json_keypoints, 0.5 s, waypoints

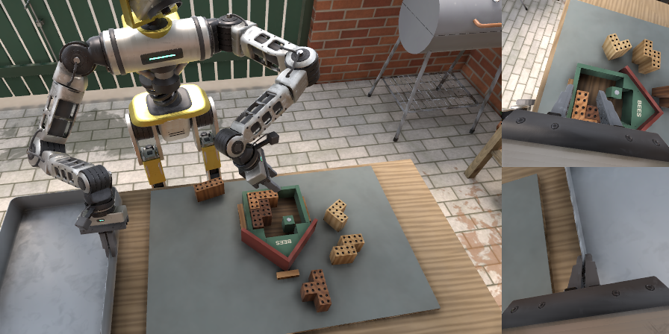R 508 -259 55, 51 -9 -86, -17 -98 0, 3. L 482 212 137, 11 56 -82, 98 -18 0, 43. Base. Camera 1018 -58 916, -60 22 -77, 33 94 2
{"right": {"points": [447.5, -247.9, 157.5, 510.4, -247.6, 54.7, 506.5, -270.0, 54.7]}, "left": {"points": [469.1, 143.9, 235.5, 513.0, 205.8, 137.4, 451.1, 217.3, 137.2]}, "base": [0.0, 0.0, 0.000]}

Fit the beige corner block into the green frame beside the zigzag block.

{"right": {"points": [446.7, -247.7, 157.8, 513.7, -225.0, 55.1, 501.8, -292.2, 55.1]}, "left": {"points": [469.0, 144.0, 235.5, 512.9, 205.9, 137.4, 451.1, 217.4, 137.1]}}
